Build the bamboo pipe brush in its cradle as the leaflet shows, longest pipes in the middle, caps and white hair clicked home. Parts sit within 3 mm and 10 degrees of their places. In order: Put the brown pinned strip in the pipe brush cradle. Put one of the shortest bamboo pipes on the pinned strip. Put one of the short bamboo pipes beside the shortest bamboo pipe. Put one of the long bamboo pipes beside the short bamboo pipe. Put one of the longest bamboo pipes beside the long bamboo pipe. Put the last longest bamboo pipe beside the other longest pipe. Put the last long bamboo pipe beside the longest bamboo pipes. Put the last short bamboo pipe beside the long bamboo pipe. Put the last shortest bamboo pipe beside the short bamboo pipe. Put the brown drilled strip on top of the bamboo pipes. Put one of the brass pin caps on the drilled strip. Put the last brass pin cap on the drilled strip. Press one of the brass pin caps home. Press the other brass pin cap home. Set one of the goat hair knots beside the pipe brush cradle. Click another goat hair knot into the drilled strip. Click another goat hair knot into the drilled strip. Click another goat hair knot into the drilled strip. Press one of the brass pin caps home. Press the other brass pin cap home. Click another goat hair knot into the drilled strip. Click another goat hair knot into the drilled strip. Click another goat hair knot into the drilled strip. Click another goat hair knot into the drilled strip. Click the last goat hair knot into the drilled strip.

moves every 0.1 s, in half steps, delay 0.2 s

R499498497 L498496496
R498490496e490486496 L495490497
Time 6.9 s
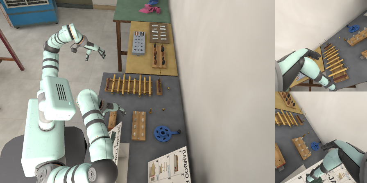C552 R480694364500600500597500526081t513490603i518589604m503590605e481653287 L449680450500600500403500475081t513510603i518411604m503410605e377683475

R495478497501500498500e475464492 L495478497501500498500e503488502
R495472497e470456491 L496472495e508484502
R498482496500500500500e480466495 L498480496500500500500e508484502
R501494498e492486498 L501494498e510496504
Re500498500 Le508502502
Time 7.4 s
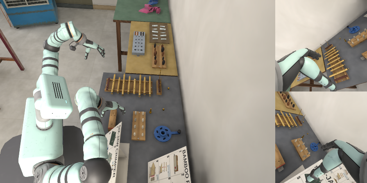C552 R480690364501600500597499526081t513490603i518589604m503590605e476647285 L448677450501600500403501475081t513510603i518411604m503410605e378681475

hold
R499496497
hold
B500502498
L498496496 B498511490
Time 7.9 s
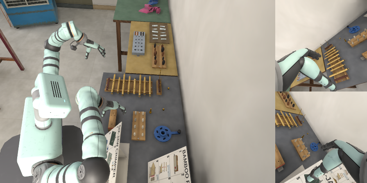C552 R481690364500600500597500526081t513490603i518589604m503590605e475645285 L449677450500600500403500475081t513510603i518411604m503410605e379681475

B496524478
B494537467
B493548458
B493555451
B493558448
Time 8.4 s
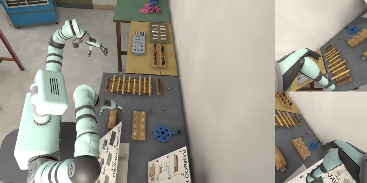C552 R477690367500600500598500518081t513490603i518589604m503590605e467644288 L452676455500600500402500482081t513510603i518411604m503410605e383681484

B493557449
B493552454
B494542462
B495531472
B497517485
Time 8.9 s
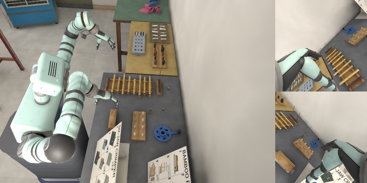C552 R470690379500600500600500500081t513490603i518589604m503590605e446645302 L462677470500600499400500501081t513510603i518411604m503410605e400681510

hold
R499498490
hold
hold
hold
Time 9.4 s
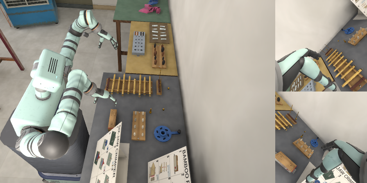C552 R469690379500600500600500496081t513490603i518589604m503590605e440645306 L465676471500600500400500505081t513510603i518411604m503410605e406680517

hold
hold
hold
hold
hold
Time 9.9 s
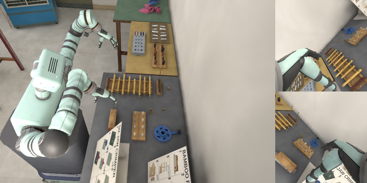C552 R469690381500600500600500496081t513490603i518589604m503590605e440645306 L464677473500600499400500504081t513510603i518411604m503410605e405681517

hold
R496500502503500502500
R491502506510502506500e504504498
R487506513517504510500e501504494
R481508519524506515500e504508493
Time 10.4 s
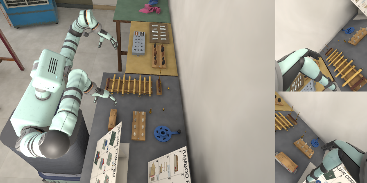C552 R469691381499600502600501495081t513490603i518589604m503590605e440645306 L464677472500600499400500504081t513510603i518411604m503410605e405681517

R476510528532508520500e506510490
R469508535540512527500e507512485
R462504540548516536500e508514484
R456498546554522545500e509518482
R453488551559528553500e508518479
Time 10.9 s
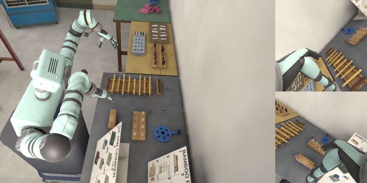C552 R462693390481593531597522490081t513490603i518589604m503590605e441646304 L464677472500600500400500504081t513510603i518411604m503410605e405681517

R452474552564534565500e507522476
R454456552568540577500e507522474
R463440550571548588500e508524472
R477422542572554600500e507526474
R498410529571558614500e506530471
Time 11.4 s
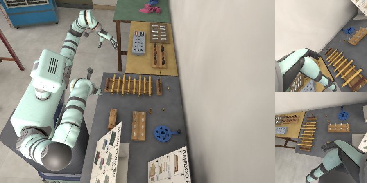C552 R451687405460548578569572492081t513490603i518589604m503590605e442651299 L464677472500600500400500504081t513510603i518411604m503410605e405681517

R524404515571560625500e506530471
R550404498572560635500
R576414476573560641500
R599428453576560645500
R616442433580558641500
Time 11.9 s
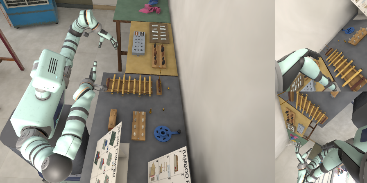C552 R458658412523459588466582547081t513490603i518589604m503590605e443656292 L464677472500600500400500504081t513510603i518411604m503410605e405681517

R622460413581558632500
R617478398578558618500
R603490389573560603500
R584500385566560592500e489512479
R563512386558558582500e492512483
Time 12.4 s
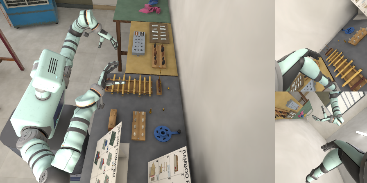C552 R492649388596495529471470591081t513490603i518589604m503590605e441663284 L464677472500600500400500504081t513510603i518411604m503410605e405681517

R542522392549554577500e491508485
R521530400542548573500e486504484
R499536410536544571500e488504485
R483538421529540567500e490504489
R469536432525534562500e488504488
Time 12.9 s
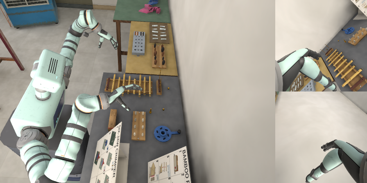C552 R504657359580560496550438560081t513490603i518589604m503590605e437665278 L464677472500600500400500504081t513510603i518411604m503410605e405681517

R461532441518528558500e489502491
R455526451514524553500e491500492
R451520458511518547500e493502493
R451514465507514542500e493502493
R452510471506510536500e495502497
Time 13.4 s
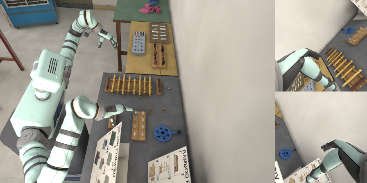C552 R494668343535593496590467530081t513490603i518589604m503590605e434666274 L464677472500600500400500504081t513510603i518411604m503410605e405681517

R456504476505506531500e496504495
R463500480503504525500e497500498
R470500484501502522500e498500499
R475498487500502516500
R482496491501502510500
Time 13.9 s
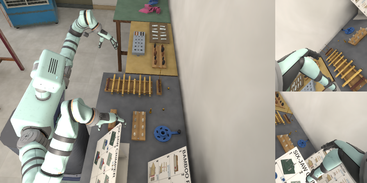C552 R482671336507600499597494523081t513490603i518589604m503590605e431667272 L464677472500600500400500504081t513510603i518411604m503410605e405681517

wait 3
R497498498
R497498498
hold
L501500503498498499500
L509502508497496501500
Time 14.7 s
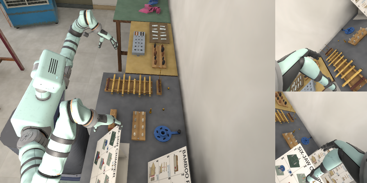C552 R479671335500600500598500522081t513490603i518589604m503590605e430666272 L464677472500600500400500504081t513510603i518411604m503410605e405681517

L516506512496496500500
L523512516493496500500e506516506
L528516519491494499500e510520506
Re508506502 L536520522491492499500e513520506
L541526521490492501500e516524505
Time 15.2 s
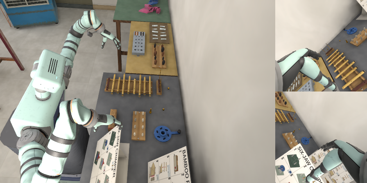C552 R479671335500600500598500522081t513490603i518589604m503590605e430666272 L469679475500600495400500501081t513510603i518411604m503410605e406683518

L550532519490494501500e521526504
L556536516491494499500e527526502
L559540510491496499500e531524500
L562542503493498500500e537522497
L564546495e546522493
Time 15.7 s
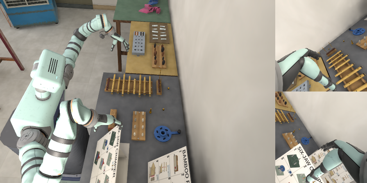C552 R479671335500600500598500522081t513490603i518589604m503590605e430667272 L483688480499599485400499495081t513510603i518411604m503410605e411690519

L567544487500502500500e547520492
L566542480503504499500e552518487
L562540475505504499500e550508484
L557536472507506497500e547504484
L551528470509506496500e543498484
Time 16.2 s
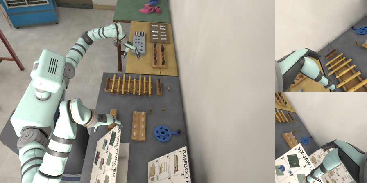C552 R479671335500600500598500522081t513490603i518589604m503590605e430667272 L500700478497599484400496496081t513510603i518411604m503410605e423694516

L544524471512506496500e542494481
L539518475512506496500e534490483
L531514479510506495500e528490484
L522510483509504496500e522490488
L515506488507504497500e522494488
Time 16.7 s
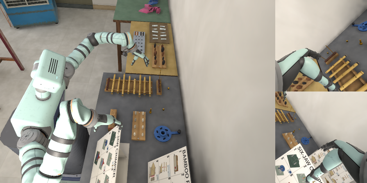C552 R479671335500600500598500522081t513490603i518589604m503590605e430667272 L515709470498600495400498502081t513510603i518411604m503410605e434692511

L510500492507502497500e514498492
Le508500495
hold
hold
L498498499
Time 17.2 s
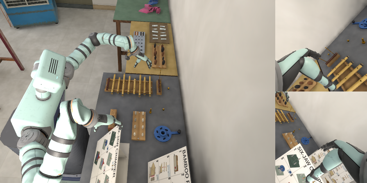C552 R479671335500600500598500522081t513490603i518589604m503590605e430667272 L519711468500600500400500504081t513510603i518411604m503410605e437690509

hold
Rt500505501i500495501m500494500 L510500499t500495501i500505501m500506500
Rt500511501i500489501m500489500 L532506498t500489501i500511501m500511500
Rt500511501i500488501m500488500 L556512497t500489501i500512501m500512500
Rt500513500i500488500m500488500 L580518495t500488500i500512500m500512500
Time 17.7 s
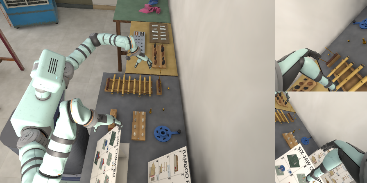C552 R479671335500600500598500522081t513490604i518588605m503589605e430667272 L520711468500600500400500504081t513509604i518412605m503412605e438691509

Rt500512500i500489500m500488500 L594524496498502499500t500489500i500511500m500512500
Rt500512500i500489500m500488500 L596532496t500488500i500511500m500512500
Rt500513500i500489500m500488500 L582550496t500487500i500511500m500512500
Rt500511500i500488500m500488500 L561572495t500489500i500512500m500512500
Rt500510500i500494500m500495500 L542586497t500490500i500506500m500510500
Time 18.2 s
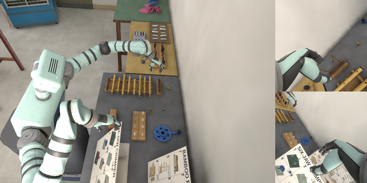C552 R479671335500600500598500522044t513511605i518567606m504568605e430667272 L545719467499600499400499505045t513490605i518433606m504432605e454697496

Rt500503500i500494500m500495500 L522590499t500497500i500506500m500505500
Rt500503500m500497500 L510582499t500497500i500504500m500503500
Rt500506498i500493498m500496499 L503560499t500498499i500503499
Rt500502500i500499500m500498500 L500534500t501487497i500509498m500505499
Lt500498500i500502500m500501500
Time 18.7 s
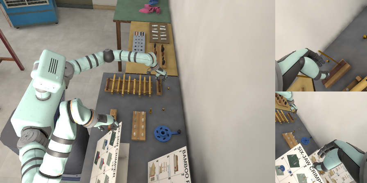C552 R479671335500600500598500522024t513521605i518557606m504558605e430667272 L553742467499600499400499505024t513480605i518444606m504443605e460708490

Lt501491498i500506499m500503499
Ri500501500 L497496498t499504501i500496501m500498500
hold
hold
hold
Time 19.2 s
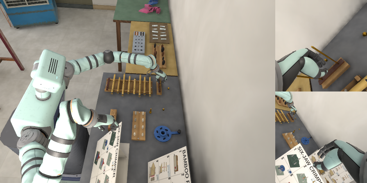C552 R479671335500600500598500522021t513522605i518556605m504556605e430667272 L553745466500600499400500505014t513473603i518448605m504446605e460711490

R496496500 L496492500
R496494500
hold
hold
R497498501
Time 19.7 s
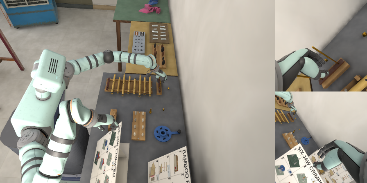C552 R478671335500600500598500522022t513522605i518556605m504556605e430666272 L553745467500600499400500505020t513477604i518445605m504444605e460710490

L497498501
L497510501
L497522501
L497532501503498499500
L497538501
L497532501
L497524501
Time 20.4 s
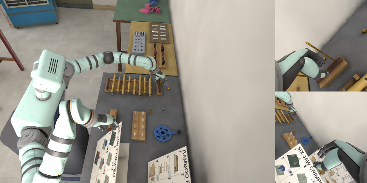C552 R478671335500600500598500522022t513522605i518556605m504556605e430666272 L553750467500600500400500504020t513477604i518445605m504444605e459713490

L498512499
hold
hold
hold
Lt500495500i500505500m500504500
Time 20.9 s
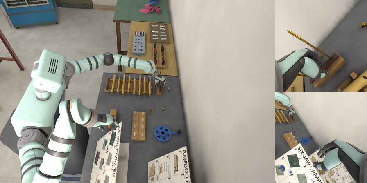C552 R478671335500600500598500522022t513522605i518556605m504556605e430666272 L554756467500600501400500504020t513477604i518445605m504444605e459716490

hold
Lm500505500
Lt501494499i500505499m500502500
Lt502485495i499510496m500504498
Lt502478491i499515494m500506497
L496490500t502482493i499512495m500505497
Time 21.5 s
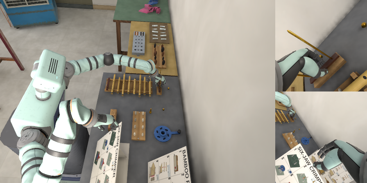C552 R478671335500600500598500522022t513522605i518556605m504556605e430666272 L554756467500600501400500504011t513473604i518449606m504448605e459716490

L496474500t502484494i500512496m500505498
L497460501t502485495
L497454498t501486495i500511496
L492450490t501487496i499510497
L481438477t501489497i499508497m500504499e501468503
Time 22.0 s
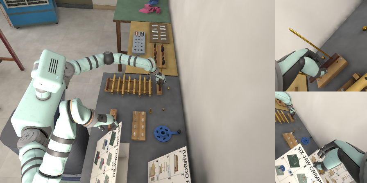C552 R478671335500600500598500522022t513522605i518556605m504556605e430666272 L553750467500600500400500504009t513471604i518450605m503449605e459714490

L467438461t501491497i499507497m500503499
L452448440t501492498i499506498m500502500
L443466425499502502500t501494498i500504498m500501499
L439484420i500504499
L436496416499504502500t501495498
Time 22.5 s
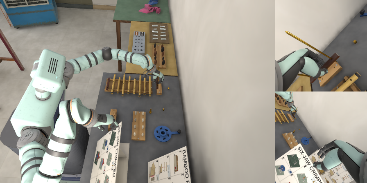C552 R478671335500600500598500522022t513522605i518556605m504556605e430666272 L545737457501600501400501504010t512472604i518450605m503449605e458706493

L435498415t501493498i499505499
L435498415499502502500t501489496i499509497m501504499
L436498416499502502500t502486495i499510496
L436498416499504502500
L435500415
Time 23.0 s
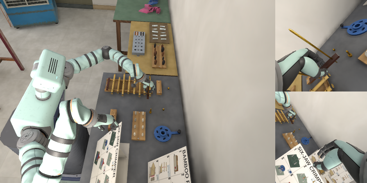C552 R478671335500600500598500522022t513522605i518556605m504556605e430666272 L528736434501600501400500506010t512472604i517450605m504449605e457705493

L435500415499504502500m500504498
L436498416m500505498
L436496416500502500500
L436498416500502500500t501486495i500510496
L437498419500504500500
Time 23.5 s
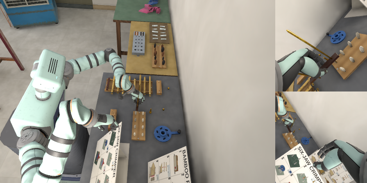C552 R478671335500600500598500522022t513522605i518556605m504556605e430666272 L513737414500600500400500509009t513471604i517450605m504449605e463703485

L441498424
L448498435499502502500
L461498453499502502500
L476496471
hold
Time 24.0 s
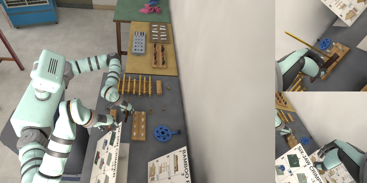C552 R478671334500600500598500522022t513522605i518556605m504556605e430666272 L496737391500600500401500511009t512471604i518450605m504449605e470698470

hold
hold
hold
hold
Lt502487496i499509497
hold
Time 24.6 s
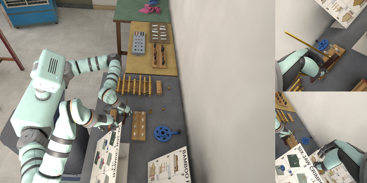C552 R478671335500600500598500522022t513522605i518556605m504556605e430666272 L494737389500600500401500511009t512471604i518450605m504449605e472697466

hold
B496499502
Lt502488496i500509497m500504498 B485497508
R492494502500500500500 Li500508497 B471494516
R483490501 L487490502t502489496 B461491522
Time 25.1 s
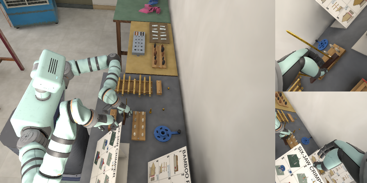C552 R478671335500600500597500522022t513522605i518556605m504556605e430666272 L493738389500600500401499511009t513471604i517450605m504449605e471697466

Lm500503499 B460490522
R494496499 B468492517
Lt501487496i500509497m500504499 B483496509
Lt501486495i500510497
Lm500505498
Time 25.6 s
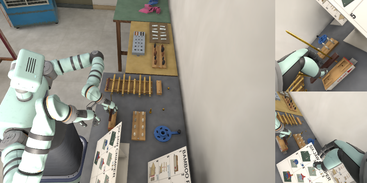C552 R459669338501600500596499529022t513522605i518556605m504556605e419666273 L471736394501600500400501504010t513472604i518450605m504449605e447697470

Lt501487496i499509497
Lt502488496i499508497m500504498
Lt502489497i499507497
Lt501490497
Li499506498m500503499
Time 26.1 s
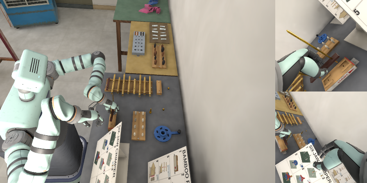C552 R462671339500600500596500529022t513522605i518556605m504556605e419666273 L474737394500600500400500504009t513472604i518450605m504449605e446697470

Li499507498
Lt501489497
hold
L494508499504496498500
L495524497507492497500t501492498i500506498
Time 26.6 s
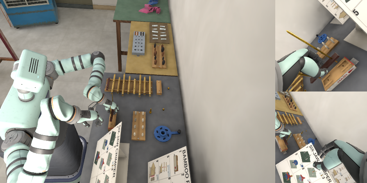C552 R463671339500600500596500529022t513522605i518556605m504556605e419666273 L474737394500600500400500504010t513472604i518450605m504449605e446697470

L497532498507494497500t501493498m500503499
L498534499t501494498i500505499m500502499
L499522502t501495498i500504499
hold
L496496502500500500500m500501499
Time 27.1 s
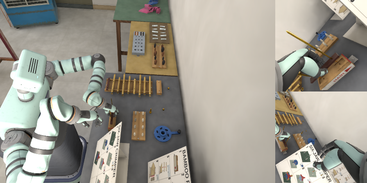C552 R462671339500600500596500529022t513522605i518556605m504556605e419666273 L474745394501600504400502500010t513472604i518450606m504449605e447699467

Lt501493498m500502499
L497498501t501489497i499507498m500503499
L497502501498502499500t501487496i499509497m500504498
L497508501494504499500t501487496
L496510502t501488497
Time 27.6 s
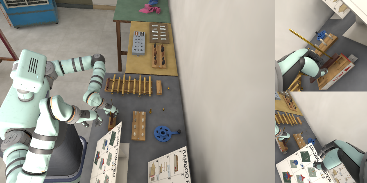C552 R462671339500600500596500529022t513522605i518556605m504556605e419666273 L473745394502600504400502500010t513472604i518450606m504449605e447700467

L496508502t501489497i499508497m500504499
L497508501t501490497m500503499
L497508501t501492498i500506498
L497504501t501494498i500505498m500502499
Lt500495499i500504499
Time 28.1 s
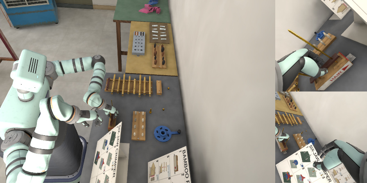C552 R462671339500600500596500529022t513522605i518556605m504556605e419666273 L473749394502600502400502501010t513472604i517450606m503449605e446704468

Lt500496499i500503499m500501500
hold
hold
L499504502499500502500t500496499i500502499
L499510502498502503500t500497499
